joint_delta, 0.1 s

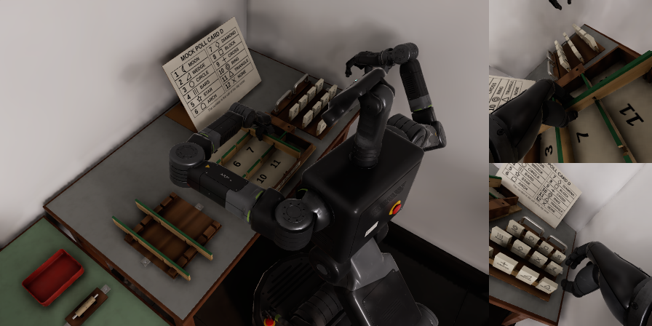R joints 1 52 45 106 74 -84 -20, 402 -525 159, 24 5 -97, 95 19 25, 30, tips 15 24 124, 24 70 125, 6 69 125, -10 40 66, -22 39 60. L joints 93 17 -101 91 90 -38 -2, 467 -97 65, 2 -5 -100, -24 97 -6, 1, tips 15 -37 125, 25 -53 126, 6 -54 126, -10 -43 56, -22 -42 51. Torso joints 249. Base. Camera -261 634 1150, 48 -42 -77, -66 -75 1

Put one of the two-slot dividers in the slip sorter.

R500500500500500500500501t500499500i500500500m500500500r500500499l500500500 L499501501498503499495499t502486496i498508497m499506497r500500500l500500500 B500500500
